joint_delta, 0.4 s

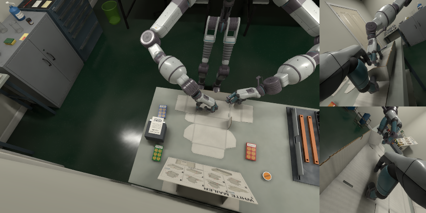R joints 81 39 -75 92 85 -48 -52, 731 -39 4, 24 3 -97, -1 100 3, 26, tips 25 26 133, 25 90 135, 9 54 93. L joints 66 58 -66 107 112 -18 -58, 672 112 55, 29 -44 -85, -36 77 -53, 26, tips 24 -26 133, 25 -90 135, 8 -54 93. Torso joints 483. Base. Camera 1284 -102 1094, -43 -21 -88, -24 96 -12

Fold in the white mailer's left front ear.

R499495490493486497504504t500500501i499506504m500500500 L485422567430587303339499t501500501i500500501m500500499 T499 B500500500
